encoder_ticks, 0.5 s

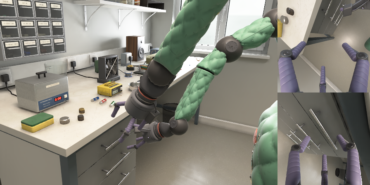R joints -17 56 62 46 33 -48 58, 661 52 58, 87 0 -50, 50 0 87, 80. L joints 13 14 30 104 71 -8 52, 568 261 226, 52 -5 -86, -52 -81 -26, 102. Torso joints 178. Camera 229 801 559, 45 -84 -31, -88 -48 2
1859,2680,2756,2573,2425,1498,2703,80,2192,2211,2389,3230,2855,1962,2645,102,178

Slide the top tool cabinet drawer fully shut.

1817,2567,2851,2678,2436,1421,2753,102,2191,2211,2390,3229,2855,1961,2645,102,178
